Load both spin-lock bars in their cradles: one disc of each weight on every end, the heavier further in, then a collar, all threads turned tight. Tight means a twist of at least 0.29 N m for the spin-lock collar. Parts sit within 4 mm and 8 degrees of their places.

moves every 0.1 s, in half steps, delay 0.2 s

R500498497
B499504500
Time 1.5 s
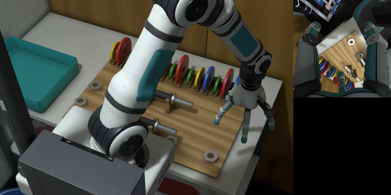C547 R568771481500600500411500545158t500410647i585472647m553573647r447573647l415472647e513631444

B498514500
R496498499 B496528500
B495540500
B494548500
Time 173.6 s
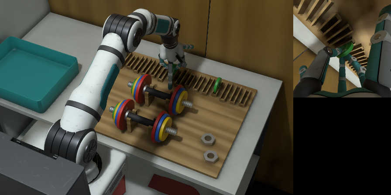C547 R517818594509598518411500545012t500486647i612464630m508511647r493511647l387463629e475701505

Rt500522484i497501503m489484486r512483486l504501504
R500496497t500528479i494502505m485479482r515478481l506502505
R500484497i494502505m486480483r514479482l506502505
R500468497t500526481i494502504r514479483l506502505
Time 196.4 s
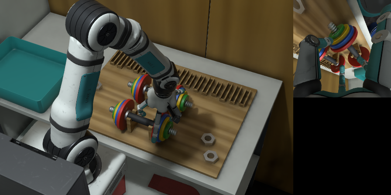C547 R500796511490597524413480544090t500450646i613463629m532544646r468544647l388464630e463654454

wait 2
Rt500497501i499501501m501502501r499502501l500500499
Rt500489503i493503506m506508502r494509502l506502505
Rt500477503i483505512m513518502r487518502l516505511
Rt500473500i478507514m517523500r483524499l521507512
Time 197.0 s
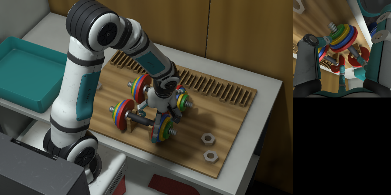C547 R500797511490597524413480544094t500445646i612463630m532545647r468544647l388464630e463654454

Rt500477498i480506511m515520498r485520498l517506509
Ri488504506l510503504
Rt500493499
hold
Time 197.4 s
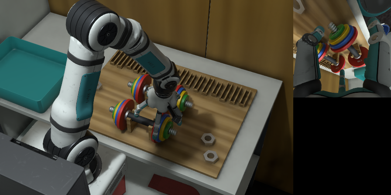C547 R501797511490597524413480544152t500416648i591470644m549568648r451568648l411471646e464654454

Rt500500499
R501498498500504503500t500505500i496501500m498498500r502497500l504501500
R505500497501512506500t500509500i493502500m496495500r504494500l507502500
R511502493500526510500t500510500i491503500m494492500r506492500l509503500
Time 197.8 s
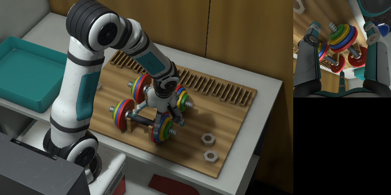C547 R501797511490597524413480544158t500410647i586472646m553572647r447573647l414472647e464654454

R518504491499544517500t500509500i491503500m494492500r506492500l509503500
R523504488500558523500t500508500i490503500m494492500r506492500l510503500
R526506487500564526500t500506500i490503500m494492500r506492500l510503500
R527506486499566527500t500505500i490504500m494491500r506492500l510503500
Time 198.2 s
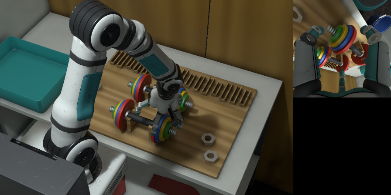C547 R503797510487596526425473561142t500421647i576475647m547564647r453564647l424475647e466655454

R525506485500566528500t500505500i489504500m494491500r506492500l510504500
R525506485500566528500t500506500i490503500m494491500r506492500l510504500
R526506487499566530500t500507500i496501500m498497500r502497500l503501500
R526506487500566531500t500508500i496501500m497497500r502497500l504501500
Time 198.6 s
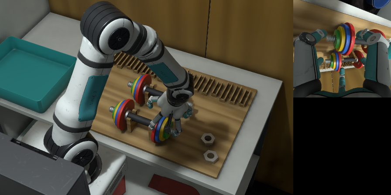C547 R508799508482593534470462588121t500429647i563480647m539554647r461554647l437479647e472657453

R525506485500566531500t500502500i499500500m499500500r500500499l501500500
R525506485502564533500t500504500i487504499m492489499r508489499l513504499
R524506486501564534500t500499500i499501500m500499500r500499500l501500500
R524506486502564535500t500502500m501501500r500499500l499500500
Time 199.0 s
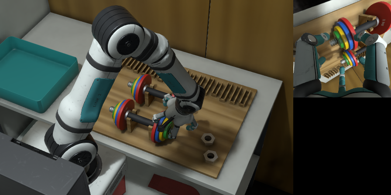C547 R513800506480589542519461590108t500437647i558481647m536549647r464550647l442481647e478659452

R525506485502562535500t500503499r498503500l496499500
R527506486501562537500i502499500
R526508487503562538500
R524508486505560538500
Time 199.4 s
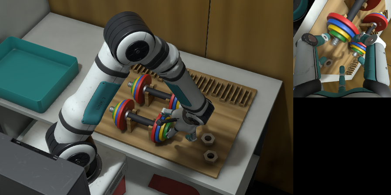C547 R519801503481583553568472568103t500438647i555483647m534547647r466547647l445482647e484662449

R525508485505560538500
R525506485506560541500
R524506486506560541500
R524506486507558542500
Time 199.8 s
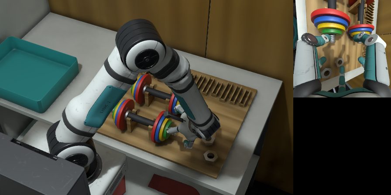C547 R526803500485575564597499523102t500441646i556482647m535548647r465548647l444482647e491665446

R524508486509558543500
R525508485509558543500
R525508485509556543500
R524506486513556544500
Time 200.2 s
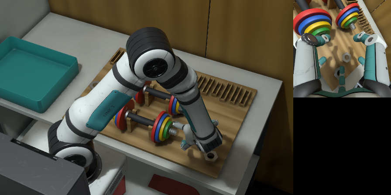C547 R531805498493568573593532480102t500441646i556482647m535548647r465548647l444482647e496669443

R526506487513556544500
R527508486515554545500
R525508485516554544500
R525508485517554545500
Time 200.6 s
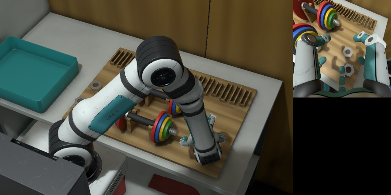C547 R538807495504561579561562450102t500441646i556482647m535548647r465548647l444482647e501673440

R526506487519552546500
R524506489518546541500
R519506490516538534500
R511512493509528523500
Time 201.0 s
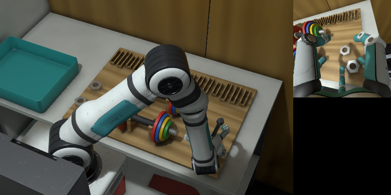C547 R544808492517553583512582445102t500441646i556482647m535548647r465548647l444482647e506677437

R505520497504514511500
R501522498
R500518497
R498510499
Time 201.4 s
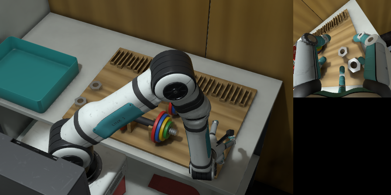C547 R548811491525550583486586452102t500441646i556482647m535548647r465548647l444482647e509681437

hold
hold
hold
hold
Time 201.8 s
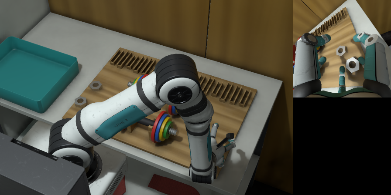C547 R548814491525550583486586452102t500441646i556482647m535548647r465548647l444482647e511683437

hold
R497500500
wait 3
R498504499
R498512499
R498518499
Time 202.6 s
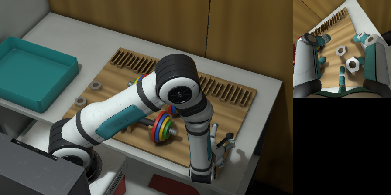C547 R548814491525550583486586452102t500441646i556482647m535548647r465548647l444482647e511683437

R496522499t500502500i498501500m499499500r501499500l502500500
R496520499501498498500t500506500i495502500m497496500r503496500l505502500
R498516499t500509500i492503500m495493500r505493500l508503500
R498508499500500500500t500510500i490503500m494491500r506491500l510503500
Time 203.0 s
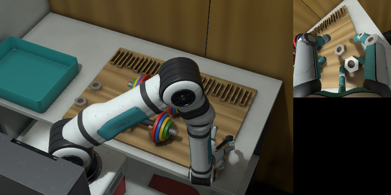C547 R547818491525550583486586452102t500441646i556482647m535548647r465548647l444482647e513687437

R497504497t500503500i495501499m497496499r503496499l505501499
R497502497t500512498i483505496m489486496r511485496l517505496
R497502497t500521493i470510489m480474489r519474489l530510489
R497500497t500528490i464512483m475468483r525468483l536512483
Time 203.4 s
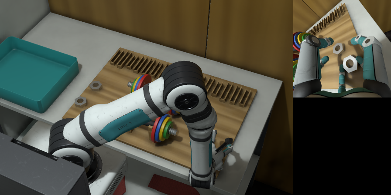C547 R547821491524550583486587452085t500451646i547485647m531541647r470541647l453485647e515689437

R498500496t500493503i511497504m499505502r500506502l489497504
R498502496m501516505r501519505
Rt500482506m501521506r501523506
Rm499512502r502514502
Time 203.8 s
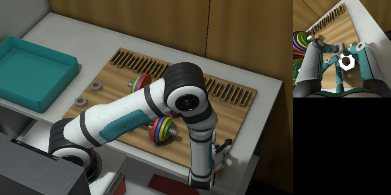C547 R547822490524550583486587452049t500472641i519494637m529520642r471519642l481494637e515690436

Rm496509500r503508501
Rm495505500
Rr504503500
Rm494501499r505501500
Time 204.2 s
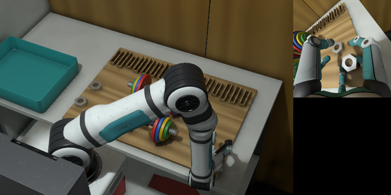C547 R547822490524550583486587452083t500454647i543486647m530542648r470542648l457486647e515690436

R496490499m494500499r505500500
R496480499500500503500m494499499r506499499
R493480502504504514500m493497499r506497499
R491488505510510526500m493495499r507496499
R487494507513514541500m493494498r507495498
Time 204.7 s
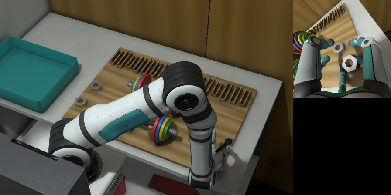C547 R547821490524550583486587452085t500454647i543486647m529543648r470543648l457486647e514688436

R484496510514516555500m492493498r508494498
R480498512515518564500m492494498r508494498
R477498512514520565500m491494498r508494498
R479498514511518566500
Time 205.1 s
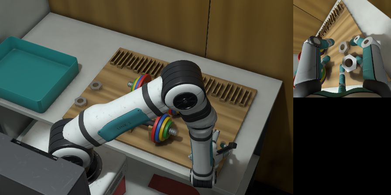C547 R544819492517549586456582463081t500454647i543486647m529540647r471540647l457486647e514688436

R479498514508518566500m490495498r509495498
R478498511506518569500
R478496511503516569500m489495499
R480496512501516568500r509496499
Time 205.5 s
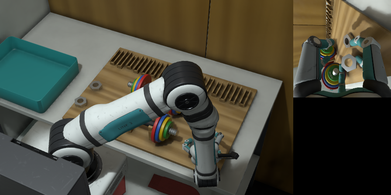C547 R540819495506547588417552478078t500454647i543486647m529538646r471537646l457486647e515690437

R479498514499514568500m488496498r510497499
R479498514495514563500m488497498
R480498512493512556500m487497498
R481500510496508540500r511498499
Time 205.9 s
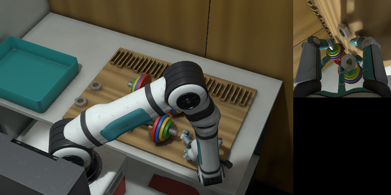C547 R535818498492545589401503490076t500454647i543486647m529536647r471536647l457486647e516691439

R481502508497504523500m486498497r511498498
R482502506r512498498
R485500506
Rm486499498
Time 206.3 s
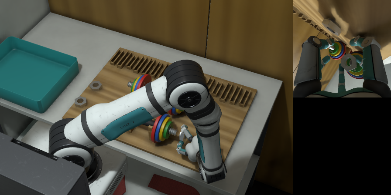C547 R531819500485544588404474497076t500454647i543486647m529536647r471536647l457486647e516692441

R494498501m485499498r513499498
hold
R498498499m484499497r513499497
Rm484499497
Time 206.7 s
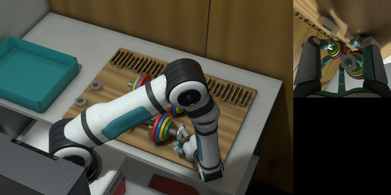C547 R529819501484545588404472497076t500454647i543486647m529536647r471536647l457486647e516692442

Rr514499497
R497498500m484499497
R492498501502500501500m483499497r515499498
R489498501
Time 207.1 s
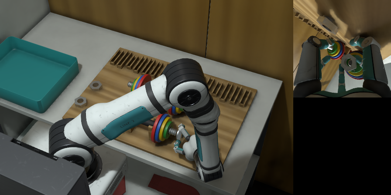C547 R529819501484545588404472497077t500454647i543486647m529537647r471537646l457486647e516692442

R487498503500500503500
R486498504m483499496r516498497
R487498503r517498497
R490498502m482499496
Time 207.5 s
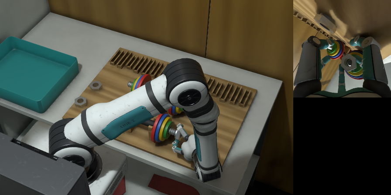C547 R528819502484544588404471497077t500454647i543486647m528537647r471537647l457486647e516692443

R493498502489500504500
R494498501478500511500r517499497
R493498499473500514500m481500497r518499497
R494498501470500514500
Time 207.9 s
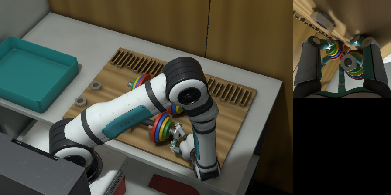C547 R526820502483545588405470497076t500454647i543486647m528536646r471536646l457486647e515691444

R494498501470500514500m481501497r518500497
R496498499472500516500m480501497r518500497
R496498499472500516500
R496498499473500514500m479502497r519500497
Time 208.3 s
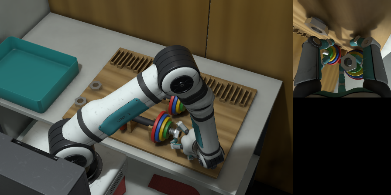C547 R526820502477561576409460505076t500454647i543486647m529536646r472536646l457486647e510685447

R500498497482500509500r519500497
R504498495493500502500
R507498495
R507496495m478501495r520499496
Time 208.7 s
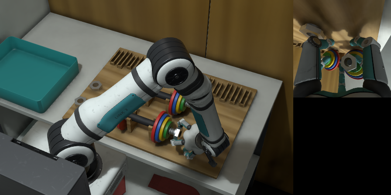C547 R525821501471570565413453512076t500454647i543486647m529536647r472537647l457486647e507682450

Rm478499495
R504496495r520496496
Rm477497494r520495495
R501496496m477496494r521494495
Rt500498500i502499500m478497494r520495495l498499500
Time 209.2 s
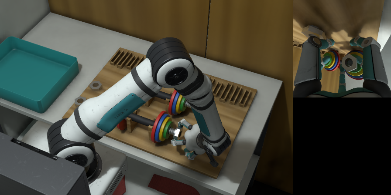C547 R527821501471572564413453513081t500454647i543486647m529540648r472541647l457486647e507682450

R500496497t500495500i506498500m480500494r518498495l495498500
Rt500491500i509497500m483503495r515501496l492497500
Rt500490500i510496500m485507496r512505496l490497500
R501494496t500492500i508497500m487508497r511506497l491497500
R501494496m488508497r510506498
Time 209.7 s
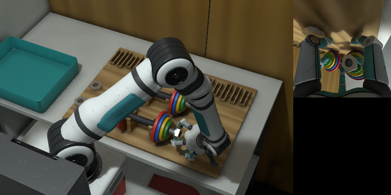C547 R527821501472572564413454514087t500447647i550484647m529542646r471542647l451484647e507682450

R501494496m489507498r509506499
R501494496m490506498r508505499l499500500
R502494494m490506499r507505499
R502494494m490505499
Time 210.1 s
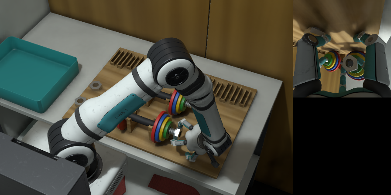C547 R527821500472572564412454514097t500441647i556482647m529547646r471547646l444482647e507682450

R505496494m491504499r506504499
R513494490
R523490485
R519484487502496501500m492499499r505499500
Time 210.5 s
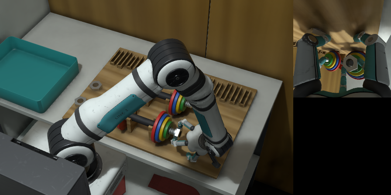C547 R529821500472572564413453513103t500441647i556482647m529552646r471552646l444482647e508682449

R506478489503492503500m492497499r504497500
R490472490506480505500m493496500r502497500
R476470491511468509500m502495501r494496501
R465466492514458509500m508497501r492496501
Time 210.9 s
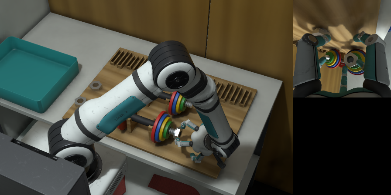C547 R531817497468570563413452508101t500441647i556482647m524553645r474552646l444482647e508682447

R461464491515454510500m509497501r493498501
R464468491514460509500m507498500r496499500
R472476493511470506500
R483484496506482505500
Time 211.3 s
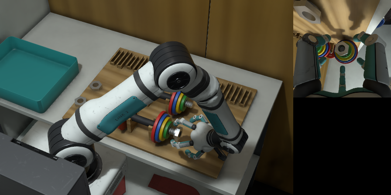C547 R523810495445562556418448477101t500441647i556482647m531548647r467548647l444482647e509683447

R490492497503490503500m501500500
R494496498502494501500
R496496499
hold
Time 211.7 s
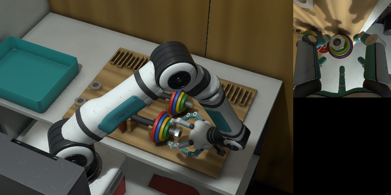C547 R520807494437558551423447465102t500441647i556482647m534547646r465548647l444482647e509684449

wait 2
Rt500504501i499501501m499499501r501499501l501501501
Rt500520505i492504505m495494505r506494505l508504505
Rt500543503i481509508m488484508r514484508l519510508
Rt500561493i475512507m484478508r518479507l525513507
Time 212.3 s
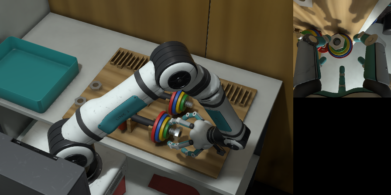C547 R520807494436557551423447464099t500444648i556482647m534547647r466547647l444482647e509684449

Rt500560481i476511504m484478504r517479504l524513503
Rt500539482
Rt500521486i490504499m494492499r507492499l510504499
Rt500507495i496501499m497496499r504495498l506502499
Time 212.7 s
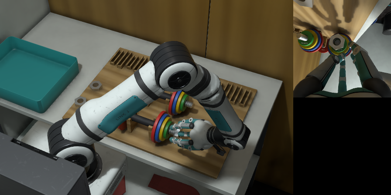C547 R520807494436557551423447464035t500504644i535492656m521529656r481530656l465494656e509684449

Rt500497502i493501492m495493492r504494492l512502490
Rt500488508i495499475m497496476r501496475l506497476
Rt500484510i497497460m502502460r498499461l497493460
Rt500481512i508494463m505507465r494506462l491492467
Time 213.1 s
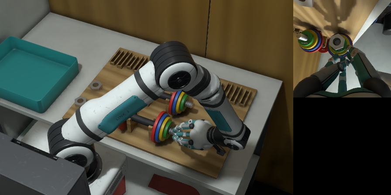C547 R520807494436557551423447464024t500521634i520497651m511516651r491517651l483500649e509684449

Rt500483511i510495478r497507476l491495481
Rt500489506m502504493r498505493l495498495
Rt500496502m502503497r498503497l496499497
Ri501500499m501502496l498499497
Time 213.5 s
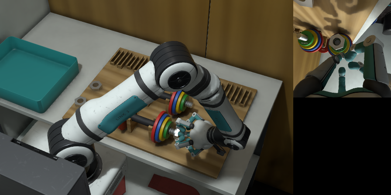C547 R520807494436557551423447464019t500503645i524492610m514520612r485520610l477492612e509684449

R496512492m501501497
R492538481501500498500
R488556480
R484564492
